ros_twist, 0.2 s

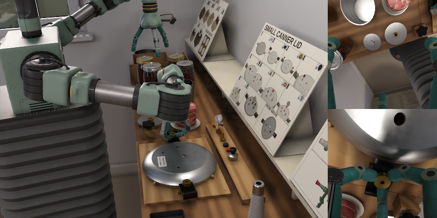R 448 -105 29, 0 1 -100, -91 42 1, 18, tips 0 -17 132, 15 8 132, -15 8 132. L 459 162 298, 0 0 -100, 0 -100 0, 142, tips 0 82 147, 71 -41 147, -71 -41 147. Base. Camera 129 -1177 673, 24 87 -43, 96 -29 -5

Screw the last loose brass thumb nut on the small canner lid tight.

right_twist: {linear: {x: 0.000, y: 0.000, z: 0.000}, angular: {x: 0.00, y: -0.02, z: -2.06}}
right_gripper: {position: 0.004}
right_thumb: {thumb_x: 0.000, thumb_y: 0.000, thumb_z: 0.000}
right_index: {index_x: 0.000, index_y: 0.000, index_z: 0.000}
right_middle: {middle_x: 0.000, middle_y: 0.000, middle_z: 0.000}
left_twist: {linear: {x: 0.000, y: 0.000, z: 0.000}, angular: {x: 0.00, y: 0.00, z: 0.00}}
left_gripper: {position: 0.142}
left_thumb: {thumb_x: 0.000, thumb_y: 0.000, thumb_z: 0.000}
left_index: {index_x: 0.000, index_y: 0.000, index_z: 0.000}
left_middle: {middle_x: 0.000, middle_y: 0.000, middle_z: 0.000}
cmd_vel: {linear: {x: 0.000, y: 0.000}, angular: {z: 0.00}}
